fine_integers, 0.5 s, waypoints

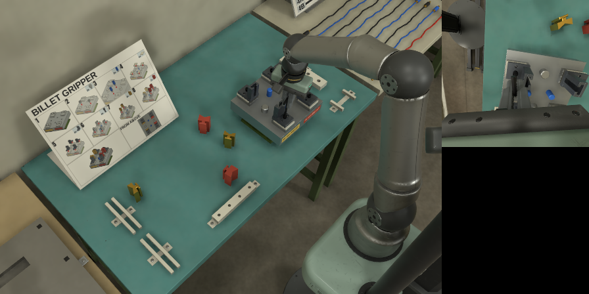R 464 -110 197, 0 0 -100, 97 25 0, 6. Base. Camera -17 663 1251, 40 -40 -82, -71 -71 0
46428,-11002,19721,19289,24780,-53,559,0,0,0

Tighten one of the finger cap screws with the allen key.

46405,-11028,19230,19290,24792,-28,22,5,-5,0
